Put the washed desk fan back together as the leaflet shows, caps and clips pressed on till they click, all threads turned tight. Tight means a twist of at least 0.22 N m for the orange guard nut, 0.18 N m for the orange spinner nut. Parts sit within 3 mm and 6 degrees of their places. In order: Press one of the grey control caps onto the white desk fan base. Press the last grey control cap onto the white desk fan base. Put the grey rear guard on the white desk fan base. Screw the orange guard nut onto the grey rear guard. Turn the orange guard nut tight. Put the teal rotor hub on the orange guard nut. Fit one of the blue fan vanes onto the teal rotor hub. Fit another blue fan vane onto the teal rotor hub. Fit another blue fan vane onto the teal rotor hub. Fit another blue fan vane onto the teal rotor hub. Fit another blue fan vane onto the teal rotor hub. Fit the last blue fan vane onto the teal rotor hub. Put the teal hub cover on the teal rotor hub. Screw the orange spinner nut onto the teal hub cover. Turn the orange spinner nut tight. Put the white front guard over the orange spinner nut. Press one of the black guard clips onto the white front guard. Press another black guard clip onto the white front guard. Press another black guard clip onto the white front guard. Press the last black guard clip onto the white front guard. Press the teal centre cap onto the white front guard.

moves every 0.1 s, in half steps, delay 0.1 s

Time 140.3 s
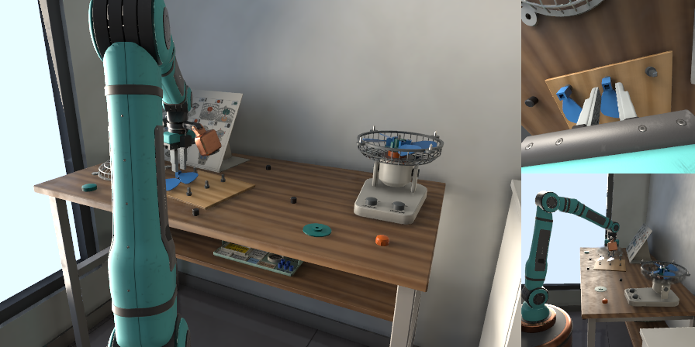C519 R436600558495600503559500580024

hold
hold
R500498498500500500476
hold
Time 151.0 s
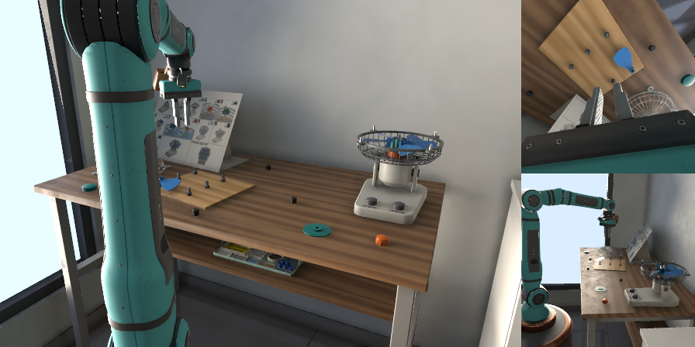C519 R438560542498600504415500447018

R392618506502446502500
R435646504502450502500
R469648502501458504500
R490628499499468504500
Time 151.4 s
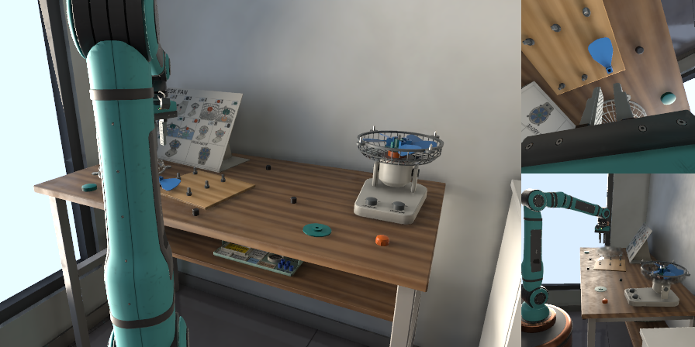C519 R425580543497600504433500426018

R498588498500478502500
R500550498
hold
hold
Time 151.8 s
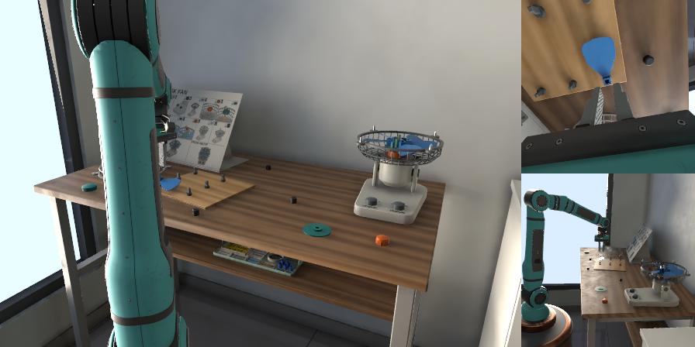C519 R424592543495600503440500420018

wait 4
R502498498
R504498499
hold
hold
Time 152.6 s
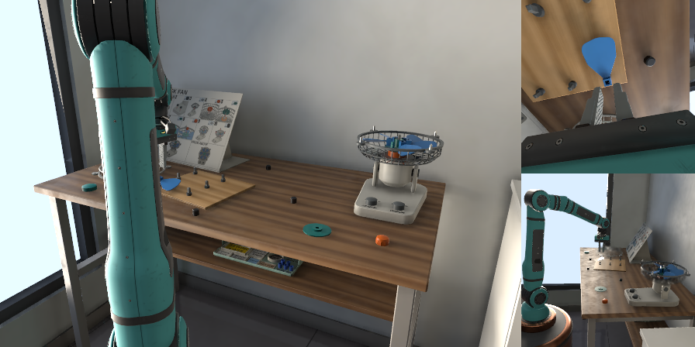C519 R424592543495600503441500420018

hold
R502516498500500500506
R503536496
R502548498
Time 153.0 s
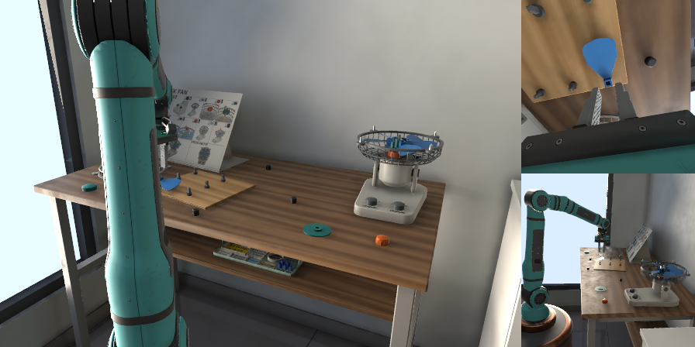C519 R425594543495600503441500420024

R502546498
R502532498
hold
hold
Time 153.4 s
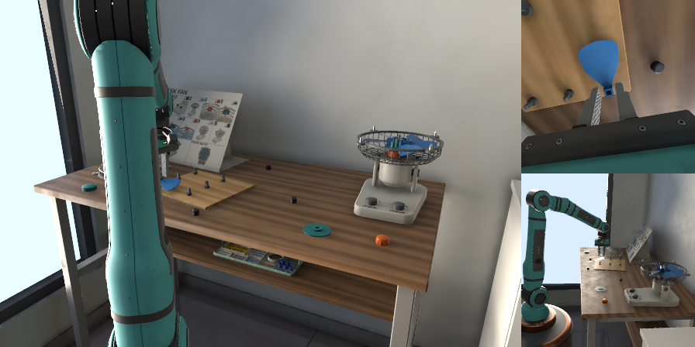C519 R425600543495600503441500420024

R500500498
hold
hold
R500498498502500502476
hold
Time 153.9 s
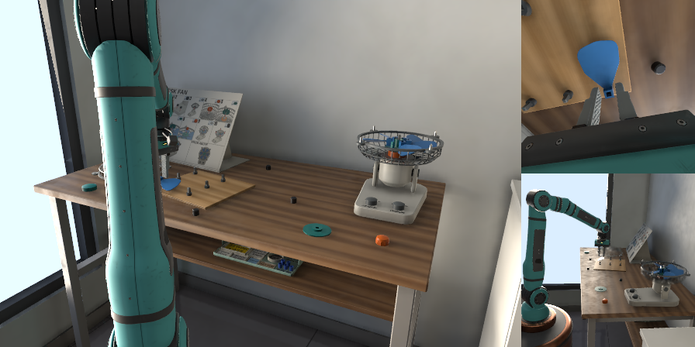C519 R425601543495600503441500420014

hold
R500496498500500500500
R500496498499500496500
R500494498493500491500
R500490500493500489500
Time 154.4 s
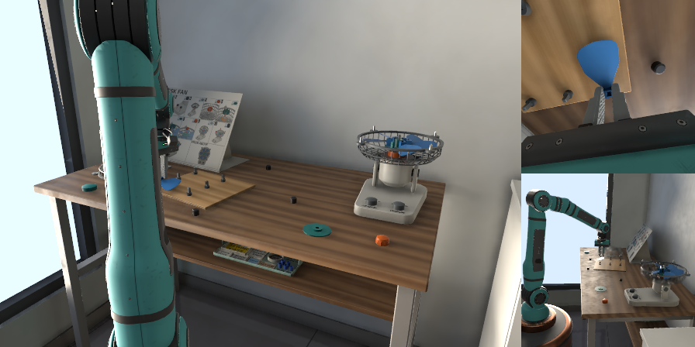C519 R425601543496600503440500420013

R500484500
R500474498497502496500
R500466498
R502452498498504500500
